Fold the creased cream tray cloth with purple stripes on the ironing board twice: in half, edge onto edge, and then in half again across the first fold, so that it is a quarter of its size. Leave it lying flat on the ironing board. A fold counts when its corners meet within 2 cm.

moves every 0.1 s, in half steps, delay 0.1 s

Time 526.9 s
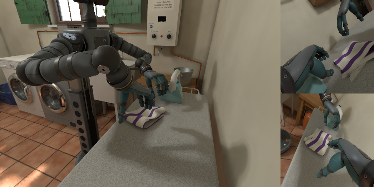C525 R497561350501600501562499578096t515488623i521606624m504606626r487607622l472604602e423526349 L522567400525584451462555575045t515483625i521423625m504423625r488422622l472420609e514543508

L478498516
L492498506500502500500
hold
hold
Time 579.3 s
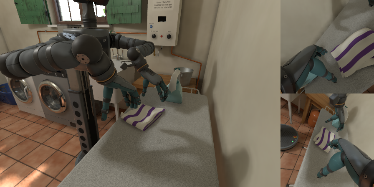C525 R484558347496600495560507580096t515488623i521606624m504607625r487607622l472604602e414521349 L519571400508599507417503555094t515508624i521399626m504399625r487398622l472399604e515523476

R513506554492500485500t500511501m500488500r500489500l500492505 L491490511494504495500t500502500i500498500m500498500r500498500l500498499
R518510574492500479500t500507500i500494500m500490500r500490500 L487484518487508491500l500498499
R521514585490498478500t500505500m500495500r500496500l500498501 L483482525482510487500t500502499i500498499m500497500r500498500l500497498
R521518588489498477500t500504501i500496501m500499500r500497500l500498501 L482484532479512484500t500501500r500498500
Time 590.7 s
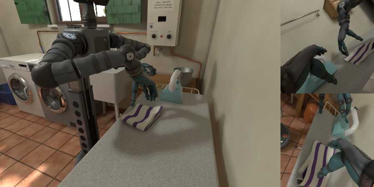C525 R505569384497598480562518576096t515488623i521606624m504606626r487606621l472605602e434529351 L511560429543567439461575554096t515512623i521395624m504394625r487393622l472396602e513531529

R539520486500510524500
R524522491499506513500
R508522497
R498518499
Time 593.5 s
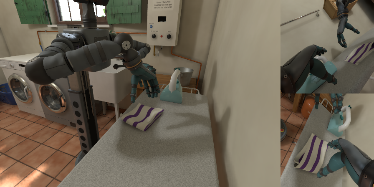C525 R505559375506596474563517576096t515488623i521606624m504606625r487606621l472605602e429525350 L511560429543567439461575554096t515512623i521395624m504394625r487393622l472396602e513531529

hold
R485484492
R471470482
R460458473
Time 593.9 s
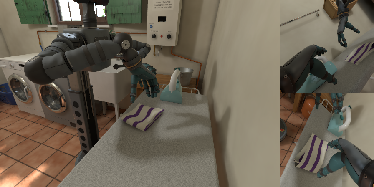C525 R504558374505596473563517576096t515488623i521606624m504606625r487606621l472605602e428525349 L511560429543567439461575554096t515512623i521395624m504394625r487393622l472396602e513531529

R455452469
R454450468
R457452470
R463462475
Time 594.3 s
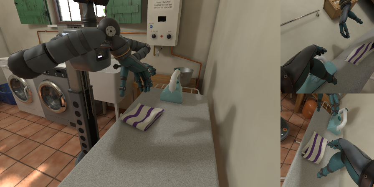C525 R495548367506596473563517576096t515488623i521606624m504606625r487606621l472605602e419520348 L511560429543567439461575554096t515512623i521395624m504394625r487393622l472396602e513531529

R473472482
R485484492
hold
hold
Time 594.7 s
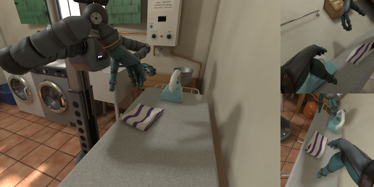C525 R489542362506596474563517576096t515488623i521606624m504606625r487606621l472605602e415517348 L511560429543567439461575554096t515512623i521395624m504394625r487393622l472396602e513531529

hold
R499500502
hold
hold
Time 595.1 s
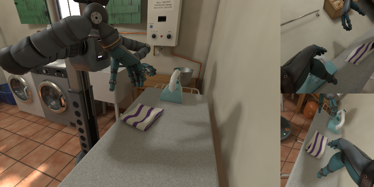C525 R489542362505596473563517576096t515488623i521606624m504606625r487606621l472605602e415517348 L511560429543567439461575554096t515512623i521395624m504394625r487393622l472396602e513531529

hold
hold
hold
hold
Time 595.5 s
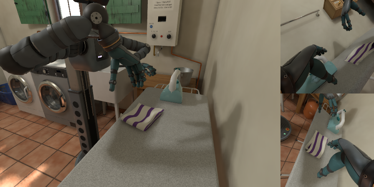C525 R489542362505596473563517576096t515488623i521606624m504606625r487606621l472605602e415517348 L511560429543567439461575554096t515512623i521395624m504394625r487393622l472396602e513531529

done
